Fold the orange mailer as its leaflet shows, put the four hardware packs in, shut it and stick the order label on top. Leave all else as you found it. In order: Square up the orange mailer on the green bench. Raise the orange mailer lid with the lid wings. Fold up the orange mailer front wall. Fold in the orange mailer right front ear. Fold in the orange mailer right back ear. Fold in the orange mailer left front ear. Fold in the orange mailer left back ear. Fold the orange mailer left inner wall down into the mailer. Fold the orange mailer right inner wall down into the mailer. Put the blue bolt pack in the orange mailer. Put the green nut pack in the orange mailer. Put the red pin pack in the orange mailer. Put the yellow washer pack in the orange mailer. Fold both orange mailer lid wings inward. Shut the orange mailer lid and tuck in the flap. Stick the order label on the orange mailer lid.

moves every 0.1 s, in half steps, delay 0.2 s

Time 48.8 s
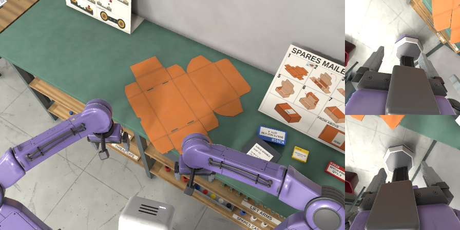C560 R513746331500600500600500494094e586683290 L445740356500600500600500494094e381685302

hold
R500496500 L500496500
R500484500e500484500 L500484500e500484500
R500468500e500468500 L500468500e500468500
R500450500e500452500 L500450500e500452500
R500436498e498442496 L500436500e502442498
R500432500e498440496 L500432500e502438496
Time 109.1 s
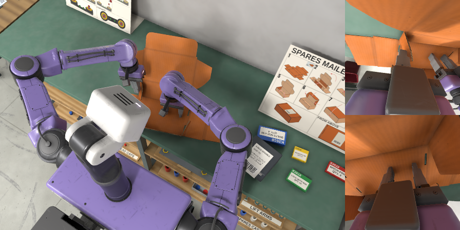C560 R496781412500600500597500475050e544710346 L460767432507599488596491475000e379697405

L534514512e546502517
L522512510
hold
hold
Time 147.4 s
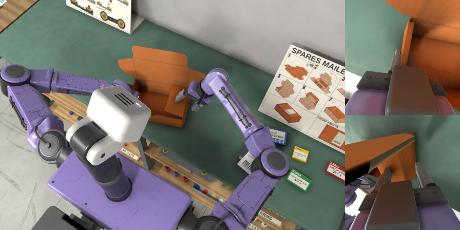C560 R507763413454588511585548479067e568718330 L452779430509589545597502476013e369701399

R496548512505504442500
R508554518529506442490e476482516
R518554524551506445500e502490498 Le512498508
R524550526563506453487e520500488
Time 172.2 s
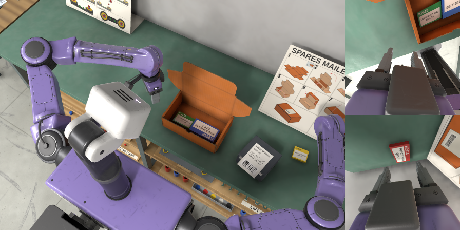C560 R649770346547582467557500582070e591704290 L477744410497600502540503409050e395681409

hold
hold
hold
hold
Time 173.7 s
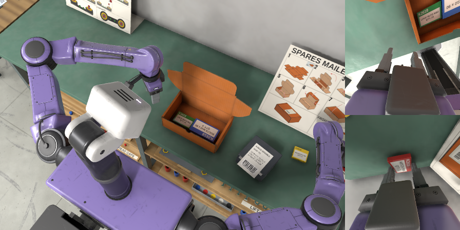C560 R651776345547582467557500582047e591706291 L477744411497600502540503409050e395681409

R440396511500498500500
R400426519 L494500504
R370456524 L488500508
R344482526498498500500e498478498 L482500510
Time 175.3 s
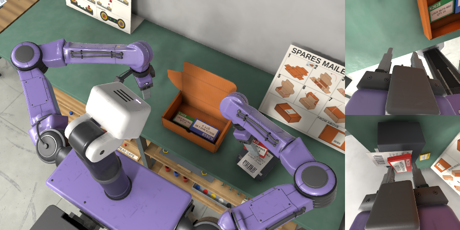C560 R569753360549581470553499585047e582683308 L468744416497600502541503409050e386684406

R369504604e392508618
R382510610500500502500e389522608
R393522605e391534594
R417550583e411552575
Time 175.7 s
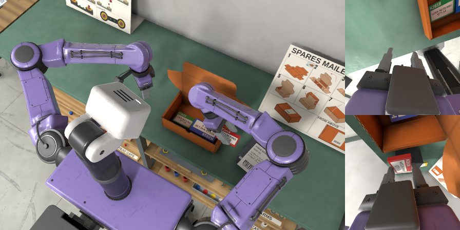C560 R546753373549582470553500585047e567681327 L468744416497600503540503409050e386684406

R441578559e437568555
R466596532e465578536
R484600516
R494580506
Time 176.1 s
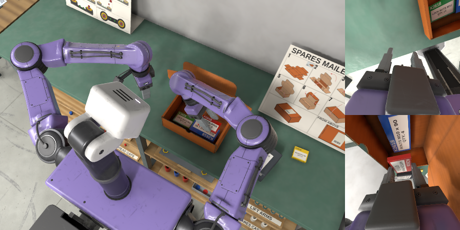C560 R532757386549582469553500585047e552687340 L468744416497600502540503409050e386684406

R498556502
R498530500
hold
hold
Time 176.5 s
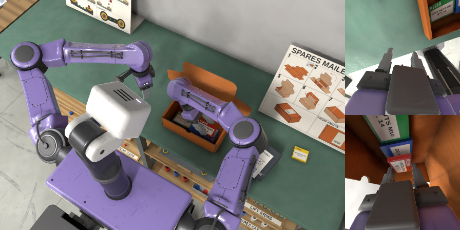C560 R530771389549582469553500585047e550697343 L468744416497600502540503409050e386684406

R500502500
hold
hold
R500502500500498500513
hold
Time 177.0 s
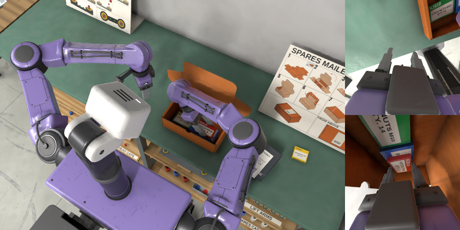C560 R529774389549582470553500585047e550698343 L468744416497600502540503409050e386684406

hold
R500500500500500500500
R500480500
R500448500
R508414494502504500500e514442486
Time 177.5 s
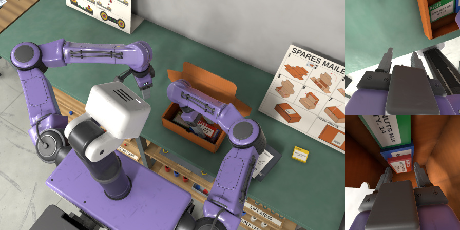C560 R529774389549582470552500585060e550698343 L468744416497600502540503409050e386684406

R520390484504510502500e528422472
R547396461510524504500e559418447
R583420435518542506500e595430419
R617454412526560508504e624448386
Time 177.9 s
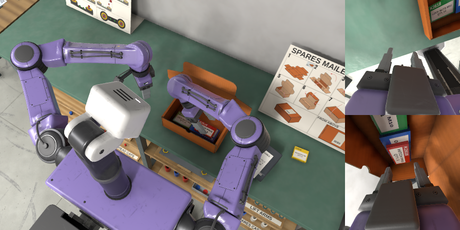C560 R530766389549582470553499585060e552691341 L468744416497600502540503409050e386684406

R643480400532574510500e638472360
R659500406534580512503e634494342
R671510422536584511500e618516338
R681520443536584511503e594534349
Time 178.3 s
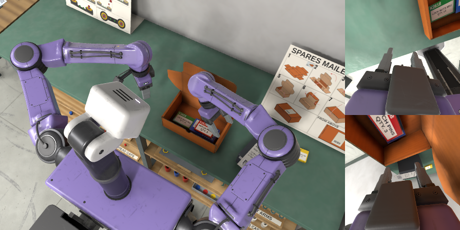C560 R545754377537588470574492567064e568681326 L468744416498600502540503409050e386684406

R688526463536584511500e570540367
R688528475534580510500e550544387
R684528481534578510500e537544407
R676526486532574508505e525540426
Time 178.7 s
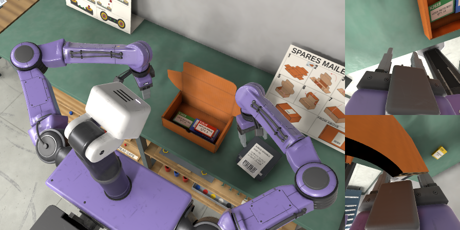C560 R573756367518595475596488526070e585685302 L468744416497600502540503409050e386684406

R666526486530570508500e517538442
R648528488528564508500
R624534490526556506500
R592532495520542504500
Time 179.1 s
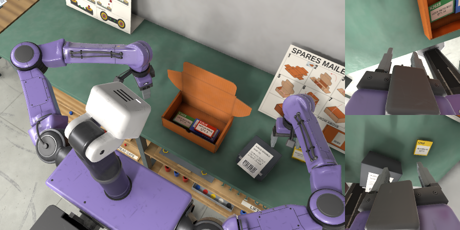C560 R600760365505599488598493484075e590691289 L468744416497600502540503409050e386684406

R554524497514526502500
hold
hold
hold
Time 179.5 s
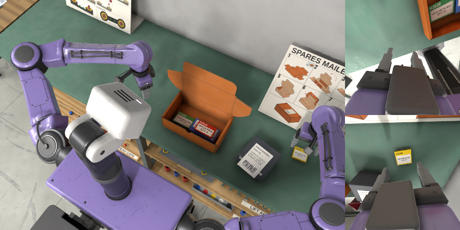C560 R617765363500600499591500458075e591695286 L468744416497600502540503409050e386684406

hold
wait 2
R500516500
R500536500
R500558500
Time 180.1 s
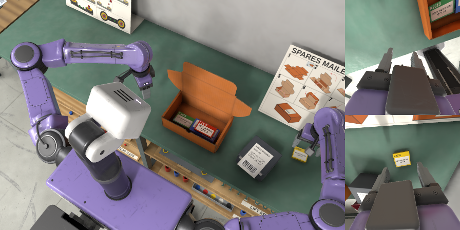C560 R618766363500600500590500456075e591695285 L468744416497600502540503409050e386684406

R500568500
R500570500
R500562500500498500500e500526510
R500544500
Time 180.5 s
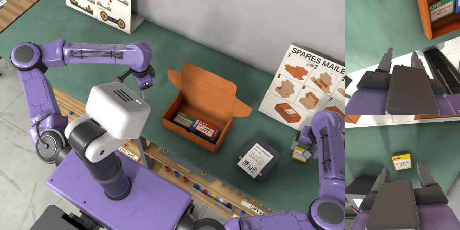C560 R618771364500600500590500456075e591697287 L468744416497600502540503409050e386684406

hold
L500500500
hold
hold
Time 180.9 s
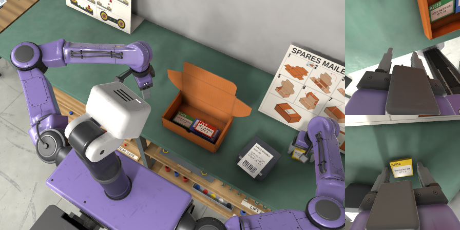C560 R618781364500600500590500457075e591701288 L468744416497600502540503409050e386684406

R498500500500500500476
hold
hold
R500500500
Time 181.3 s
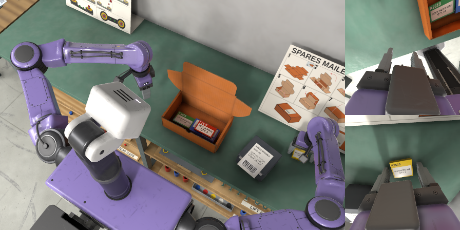C560 R618781364500600500590500457074e591701288 L468744416497600502540503409050e386684406

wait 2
R500468500
R496434500
R482402502500502500500
R460392503e500462474
